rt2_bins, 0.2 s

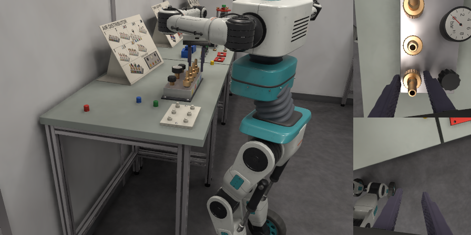R 299 -399 1028, 0 0 -100, -5 -100 0, 40. L 419 -98 929, 0 0 -100, 85 53 0, 47. Base. Camera -396 1185 1390, 53 -73 -43, -81 -59 2

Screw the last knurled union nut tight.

0 128 128 128 128 128 128 176 128 128 128 128 128 131 162 128 128 128
